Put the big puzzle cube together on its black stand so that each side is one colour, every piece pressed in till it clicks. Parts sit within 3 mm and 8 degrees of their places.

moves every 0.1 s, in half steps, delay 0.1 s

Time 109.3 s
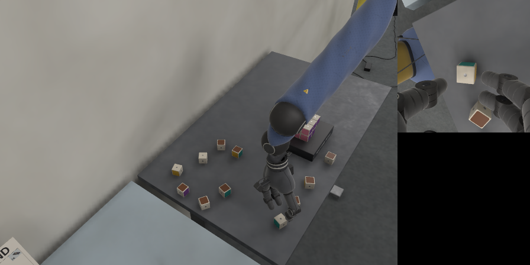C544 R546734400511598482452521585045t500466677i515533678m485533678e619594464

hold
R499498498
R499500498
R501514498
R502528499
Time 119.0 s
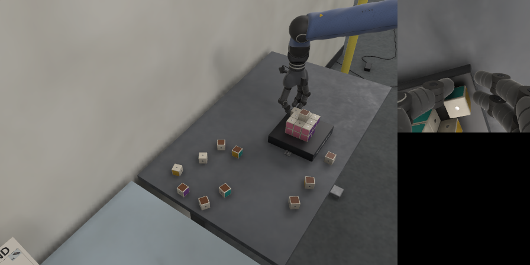C544 R580735525502600491587503549027t500475677i515524678m485524678e674616486

R503498482504510495500t500502500i500498500
R504496466t500504499i500496499m500497499
R503496457t500500501i500499500m500499500e509496498
R501496456t500499500
R500496458
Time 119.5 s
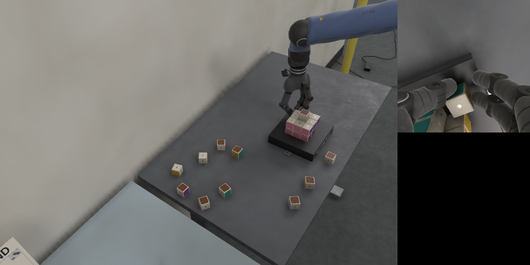C544 R581736518504600493590499543020t500478676i515521678m485521677e674615485

R499498460
R500498465
R500496473
R499496477m500499500
R501498477t500500501
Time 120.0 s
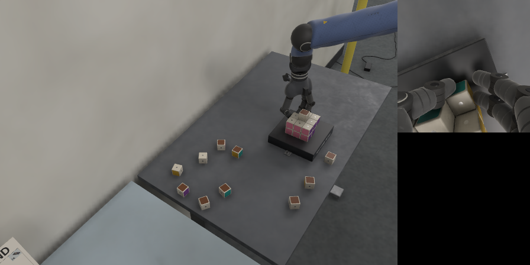C544 R580736511504600494590499543022t500478676i515521678m485524678e676614485

Rm500496500
Rt500498501m500495499
Rt500497501m500493499
hold
Rt500492501i500504500m500496499
R503496489t500482501i500512500m500505499
R502490499t500480500m500506498
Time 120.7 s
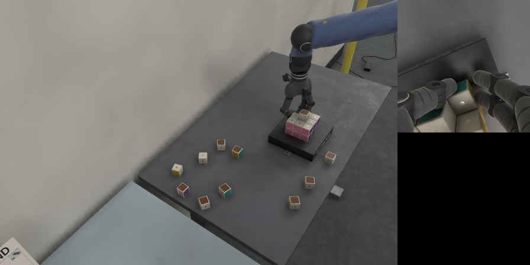C544 R580735511504600494591499542025t500477676i515523678m485525679e676614485

R493476515498496499500t500483500m500506498
R481462530498492501500t500495499m500505499
R454448522498484501500t500504500m500503501
R430440502497476503500t500507500m500501501
R408446479496472505500e417470485
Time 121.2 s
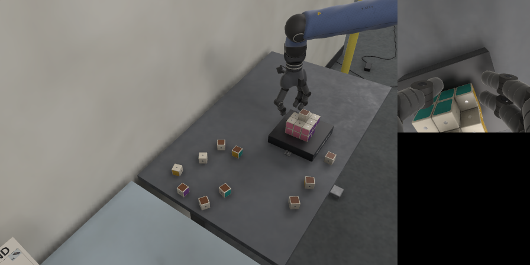C544 R571725514504600492585501553048t500463677i515533678m485533678e667609483

R396464464494470505500e405480484
R390480454494468505500
R392492451494466507500
R392500449496468507500
R393504447496468507500
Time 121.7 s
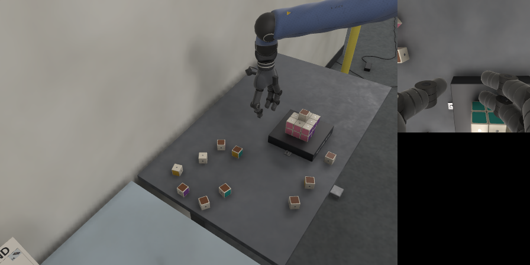C544 R545720504502599487567508574045t500465677i515533678m485533678e646606479

R396510444496468507500
R396514442495468509500
R396516444495468509500
R396518442495468509500
R397524440495468509500
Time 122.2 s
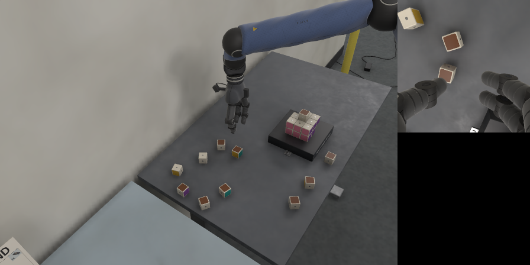C544 R516724489501599483540515590045t500465677i515533678m485533678e621609472

R400524443497470510500
R402528443497470510500
R408528445497472510500
R428524455498480508500
R454516472498490506500
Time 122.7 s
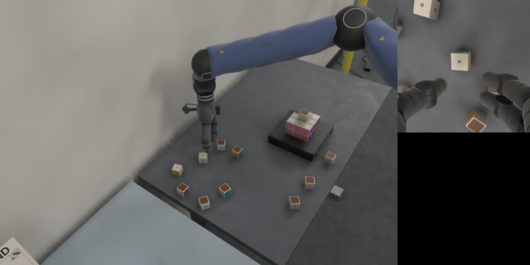C544 R489732474500598479512521597045t500465677i515533678m485533678e596616461

R479506487
hold
R501498498501500502500
hold
R499498496
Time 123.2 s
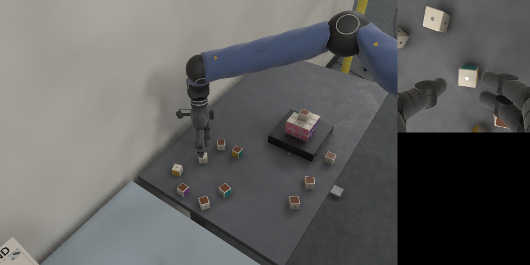C544 R485734472498598479509522597045t500465677i515533678m485533678e591618459

hold
hold
hold
R502498501
hold
R501498498
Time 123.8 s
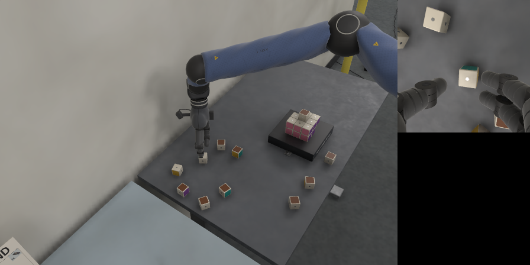C544 R484734472498598479509522597045t500465677i515533678m485533678e591618459

hold
hold
R501514496
R501530496
R501536496
R499532498500500500500t500503500i500497500m500497500
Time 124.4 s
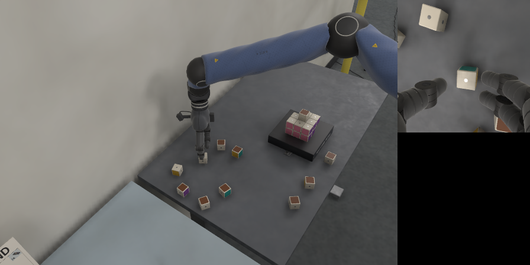C544 R485738472498598479509522597045t500465677i515533678m485533678e591621459

R499524498i500498500m500498500
R501516496t500503500i500497500m500497500
R501506496t500505500i500495500m500495500
R501500496t500505500
R501498498t500505500i500495500m500495500
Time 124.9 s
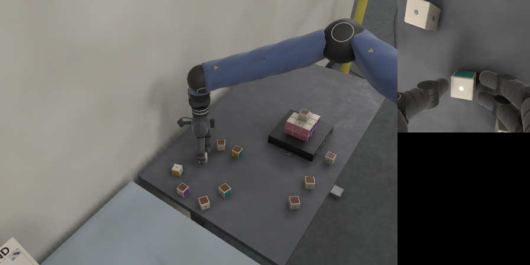C544 R485744472498598478509522597036t500470677i515529678m485529678e590625460

Rt500505500i500495500m500495500
Rt500501500i500495500m500495500
Rt500503499i500499499m500499499
Rt500506498i500497499m500497499
Rt500509497i500496498m500496498
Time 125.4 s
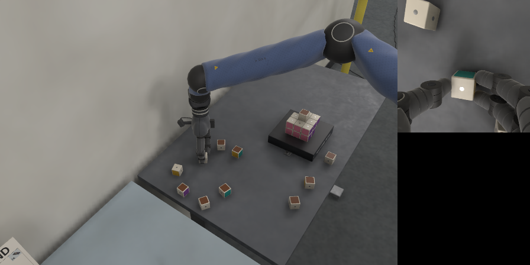C544 R485744472498598478509522597030t500473677i515525678m485525678e590625460

hold
R502486499i500494498m500494498
R510468501500502500500
R534444512500506500500
R559430526501512498500
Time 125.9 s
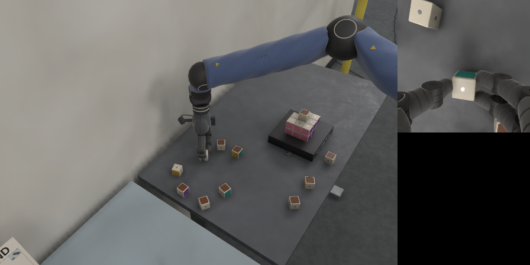C544 R486740473498598478510522597029t500475676i515525678m485526678e592623460

R582428539501516498500
R597438546501518498500
R604446550500518500500
R606452551500518500500
R610458550499518498500
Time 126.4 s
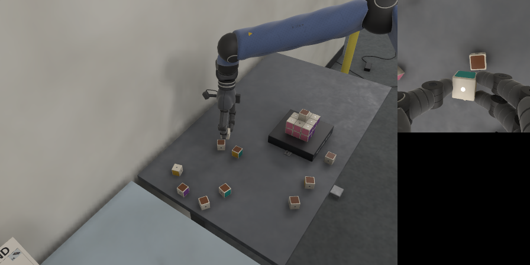C544 R514722487494598480527521594029t500475676i515525678m485526678e624609474

R610460550499518498500
R613466549499518498500
R615468549501520498500
R615474547501520498500
R618478546499518498500
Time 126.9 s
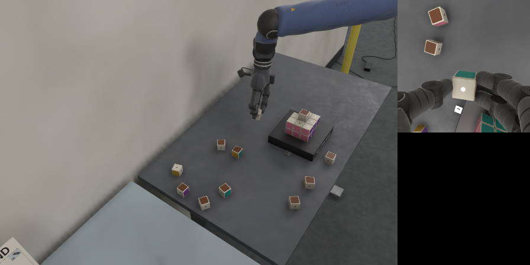C544 R545714501490598482544520587029t500475676i515525678m485526678e656605480

R618486544498518499500e602502510
R618494540498518499500
R613510526501518498500
R604526517501516498500
R574532504499512498500
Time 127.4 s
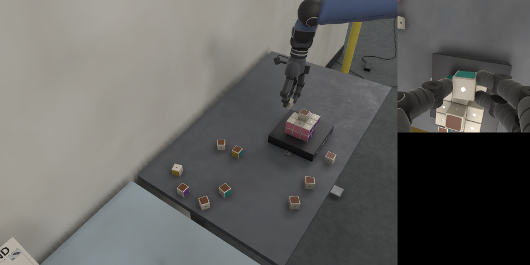C544 R573714510488598483557521580029t500475676i515525678m485526678e681607482

R542530494499506498500
R516518490501502498500
hold
hold
hold
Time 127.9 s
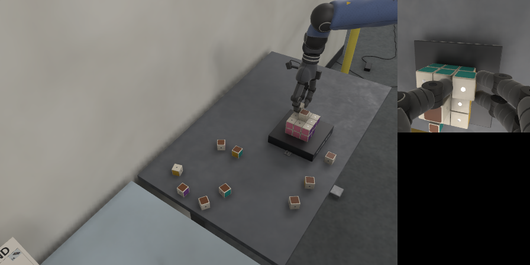C544 R582720510488598483560521577029t500475676i515525678m485526678e692611483

hold
hold
R499496496
R497496495
hold
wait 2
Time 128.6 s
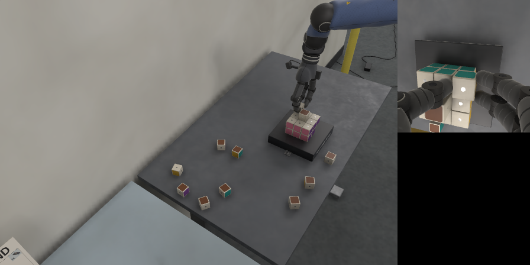C544 R582720510488598483560521577029t500475676i515525678m485526678e692611483

R501500490502502501500
R503506482502502499500
R503506482
R500506487
Rt500506499
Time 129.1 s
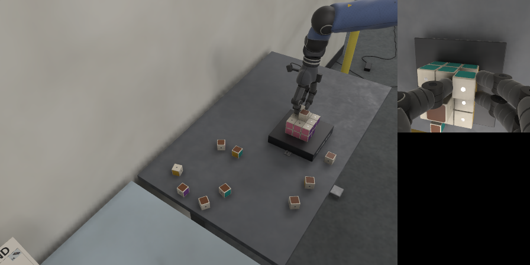C544 R582722507488598484561520577029t500475676i515525678m485526678e693612483

R498500493t500504499i500496499m500496499
Rt500501500i500499500m500498500
Rt500499500i500501500m500501500
Rt500497500i500502500m500502500
hold
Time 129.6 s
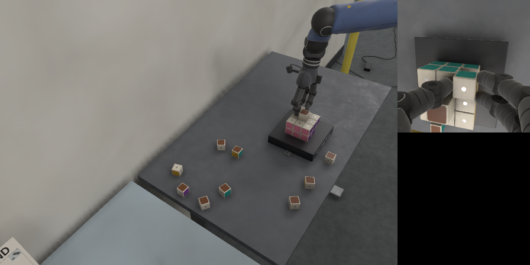C544 R582722507488598484561520577031t500474676i515527678m485527678e693612483

R499498496
hold
hold
R501498498497500503500
R502502499489502509500
R504506501481502515500i500499499m500499499
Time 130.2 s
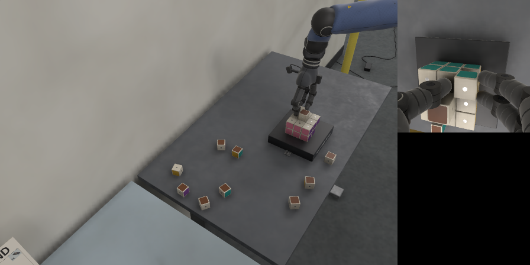C544 R582723506486597482561522576035t500472676i515529678m485529678e695614483

R506508502478500518500e532536505
R506508502478500518500
R502504501483500514500m500499500
R502502501491500510500
R502500501496500505500
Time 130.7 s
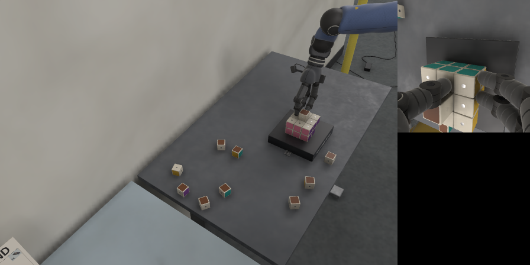C544 R583725507474590466557543570034t500472676i515528677m485529677e702621484

R506496502500500500500t500498500i500502501m500501501
R507488506509500492500
R511482514517500486500t500498500
R518484524514500489500t500498500m500501500
R521494534
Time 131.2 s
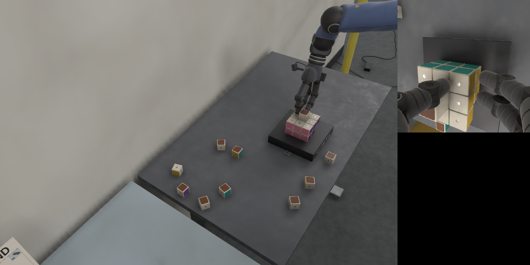C544 R584724510477593470558538572037t500470676i515530678m485529678e701619483

R517500526
R506504508
R499508496i500501500
R498512491
R500514494
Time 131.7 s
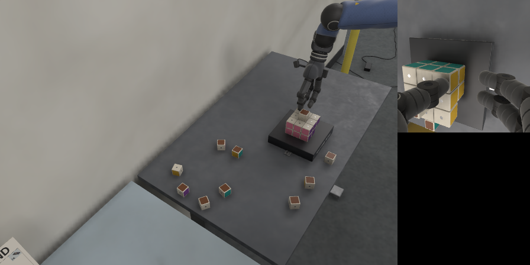C544 R588725515479594472559535573039t500468676i515530678m485530678e700618483

R500518494t500499501
R500518494t500499501
R500516494
Rt500499502
Rt500499502
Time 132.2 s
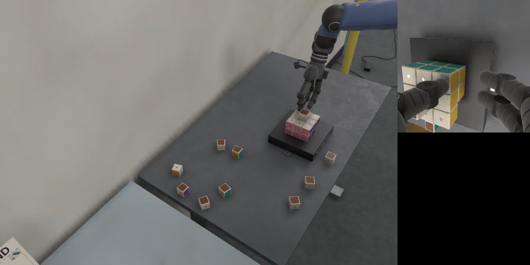C544 R588725515477593471558537572040t500468676i515531678m485530678e701619484

R500514492t500498502i500501500m500501500
R500506492
R496494493
R481470492506498495500
R461446490507496496500t500498501
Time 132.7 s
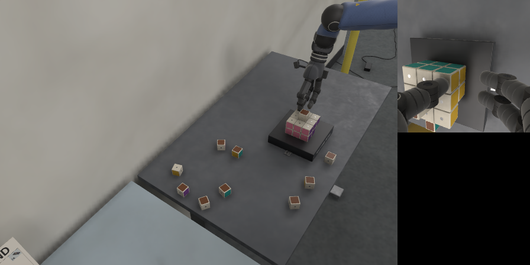C544 R587724515478593471559536573042t500467677i515531678m485531678e701619484

R428444482512492495500t500500499e430456498
R402460472514488496500t500501499e404458500
R385480465516486494500e389468500
R382496460516486494500e385478499
R382508454516486496500e382488496
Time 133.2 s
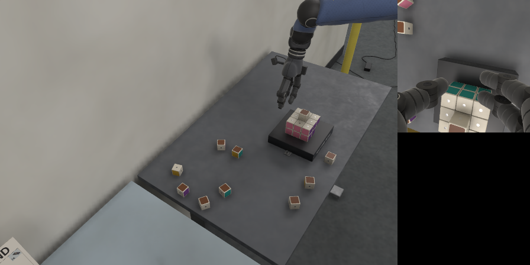C544 R560715508485597482551523583042t500467677i515531678m485531678e674607483

R384512455516486496500e381492491
R385518453516486496500e375494485
R383522452514486496500e372500480
R385528451514486494500
R389534452516486494500
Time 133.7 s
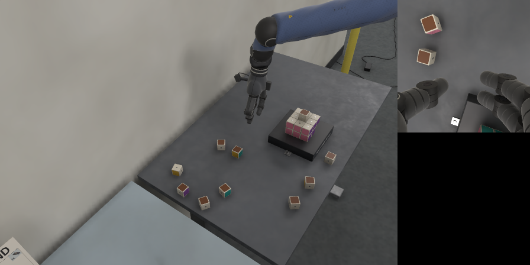C544 R532720497491599492541511590042t500467677i515531678m485531678e647605479

R395540454516486496500
R404548459512486495500
R428544468509490497500
R456532480507494498500
R482514490
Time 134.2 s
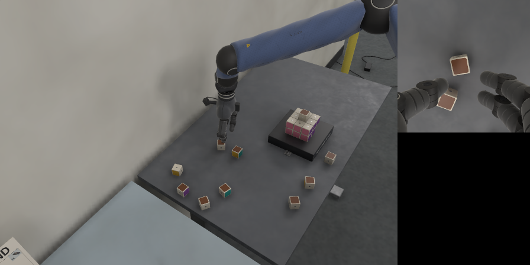C544 R507732487497600502531499595042t500467677i515531678m485531678e615609470

hold
R501498498
hold
hold
hold
hold
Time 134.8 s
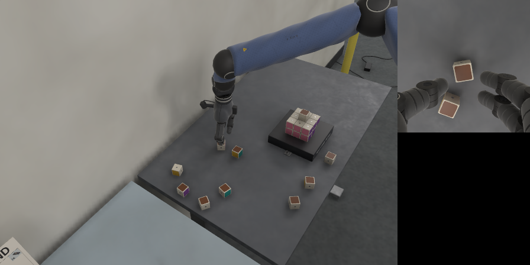C544 R505734487497600502530499595042t500467677i515531678m485531678e611611469

hold
hold
R502516499
R502534501502502501500
R500542500
R501536498t500503500i500497500m500497500
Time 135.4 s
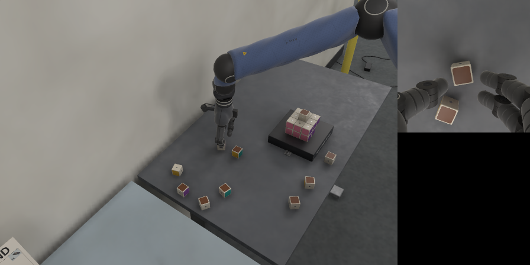C544 R506740487497600503531498595042t500467677i515531678m485531678e611614470

R501524496t500503499i500497499m500497499
R501514496t500503500i500497500m500497500
R499506498t500505500i500495500m500495500
hold
R499498498t500505500i500495500m500495500
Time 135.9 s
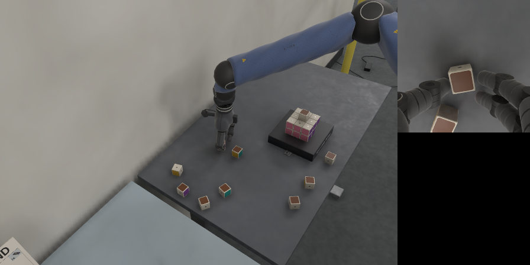C544 R506745487497600503531498595032t500472676i515527678m485526678e610617470

R501498496t500505500i500495500m500495500
Rt500505500i500495500
R501498498t500502499i500498499m500499499
Rt500505498i500495498m500497499
Rt500508496i500493497m500495498
R501496498t500508497
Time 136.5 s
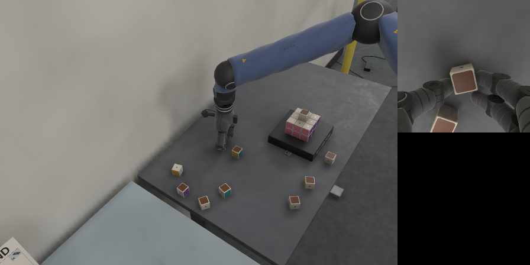C544 R506745487497600503531498595024t500476676i515524678m485521677e610617470

R503484497500502500500t500508498i500491498m500496499
R509470497500510500500
R526450497498528499500i500490497
R543436496498550499500t500507498i500488497m500499500
R560434495498568499500
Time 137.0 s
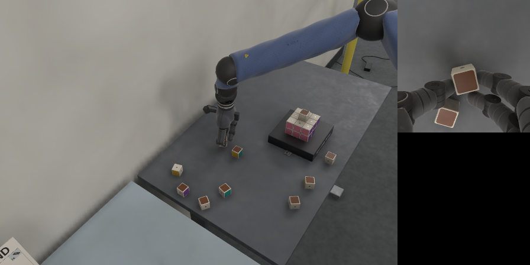C544 R509739487497600503540499591020t500478676i515525678m485516676e614614471

R575442495497578497500
R582452498497582497500e566490522
R585458496499584498500e566468511
R585460494499582496500e567468508
R587462495499582496500e567470506
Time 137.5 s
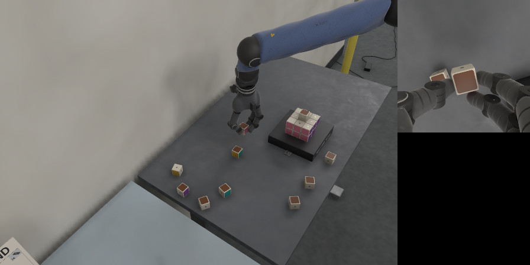C544 R528725487499600503591500542019t500478676i515525679m485515676e634608477

R589468496499584496500e570470504
R591470496499584496500e572476505
R591474496501582496500e570472498
R593476497501582496500e573480499
R593478497501580496500e575496506
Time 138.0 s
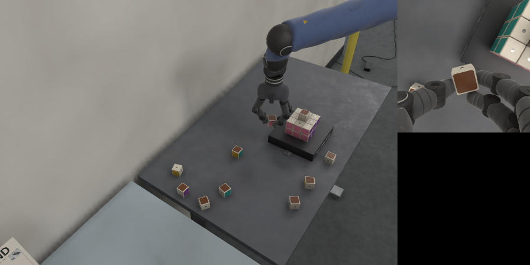C544 R553717486502600502594499466019t500478676i515525679m485515676e655599478

R588486499501574496500e568482497
R571494500501554496500e550480492
R549496498501534496500
R524498497
R506496500501504498500
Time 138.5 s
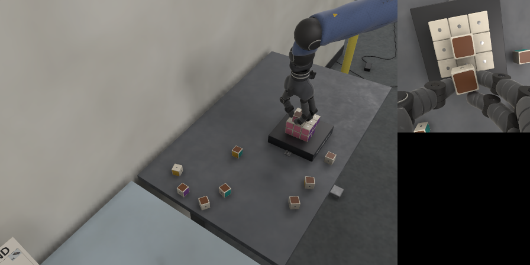C544 R574714486505600502560498420019t500478676i515525679m485515676e673595477

hold
hold
hold
hold
R500510500498502499500
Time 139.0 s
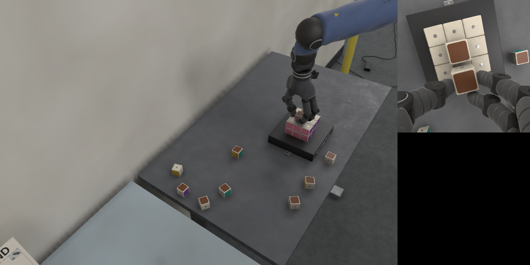C544 R575714486506600502558498419019t500478676i515525679m485515676e674595477

R501522502494504498500
R503520505
R503512503
R502504499
R501500496t500505498i500491497m500499500
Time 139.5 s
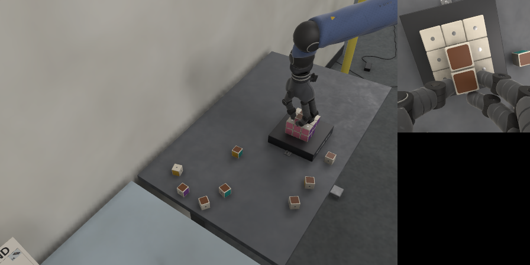C544 R575718488507600499557495418019t500478676i515525679m485515676e673598479

Rt500502499i500497499m500499500
R501500498t500499500i500501500m500501500
Rt500498500i500502500m500503500
Rt500496500i500503500m500505500
Rt500496500i500504500m500505500
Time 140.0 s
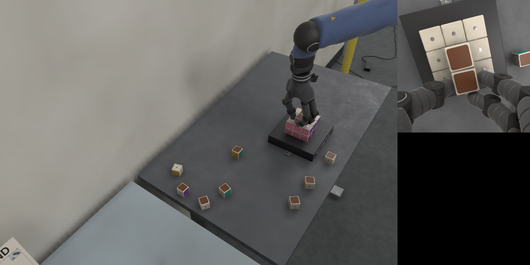C544 R575719488507600499557495418023t500476676i515527679m485516676e673598479

Rt500494500i500505499m500510501
Ri500501500m500509502
Rm500508502
Ri500499500
Rt500499501
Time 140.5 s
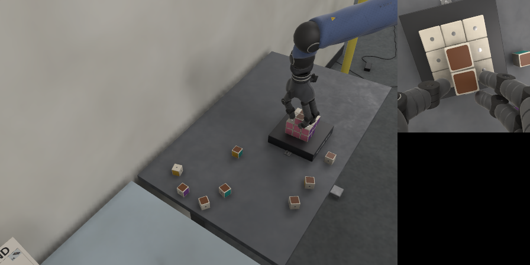C544 R576719488507600499557495418036t500470676i515530679m485527678e673598479

R499494498
R499490498m500501500
R499480496
R501470496
R501464496
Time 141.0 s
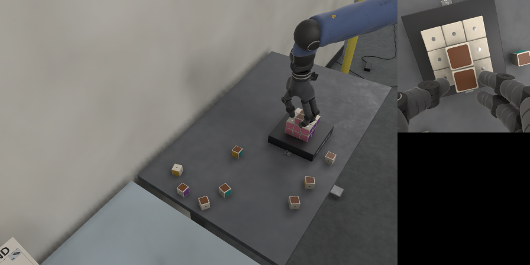C544 R575716488507600499557495418038t500469677i515530678m485529678e673598478

R507468492e507482492
R526480475
R546492459
R536500469
R512502487
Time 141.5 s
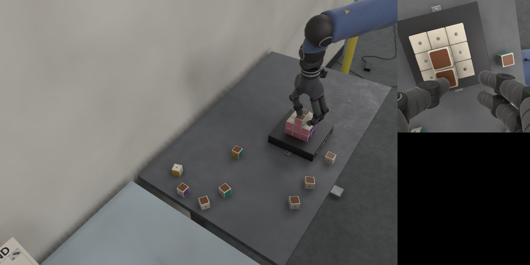C544 R583711482506600499557496418038t500469677i515530678m485529678e682595477

R499510498
R498516499
R501516498
R504520499
Rt500497501
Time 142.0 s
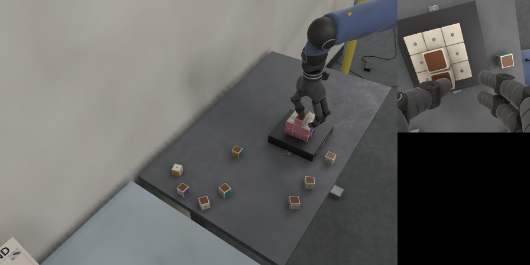C544 R582713482506600500557497418035t500472676i515530678m485529678e682596477

hold
Rt500496502
R503516497t500495503
Rt500490503i500503500m500504500
R503508497t500489503
R501498496t500487503i500503500
R482484490499504496500t500487503
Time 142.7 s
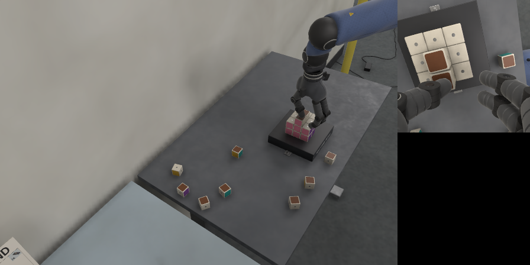C544 R582713482505600500557497418038t500471675i515531678m485532678e682596477

R457474485501508496500t500488503e450480493
R424478475503514497500t500499500e419480492
R399490469506522500500t500505499e397492494
R388504470508526500500t500507498e387504495
R385512472508526500500e383510492
